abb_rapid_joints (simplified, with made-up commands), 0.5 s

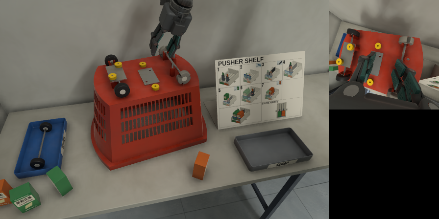R joints 128 25 46 80 -61 -55 -106, 945 -145 376, 37 9 -93, -51 -82 -28, 52. Torso joints 613. Base. Camera 473 375 746, 48 -55 -68, -75 -67 1
MoveAbsJ [128.5,25.1,46.0,80.2,-60.7,-55.2,-105.6], v10, fine, tool0;
g_MoveTo 52.3;
Set_torso [612.9];
Set_base [0.0,0.0,0.0];

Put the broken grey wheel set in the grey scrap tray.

MoveAbsJ [141.3,31.6,29.0,100.9,-92.2,-24.4,-70.8], v200, fine, tool0;
Set_base [0.2,0.0,0.1];
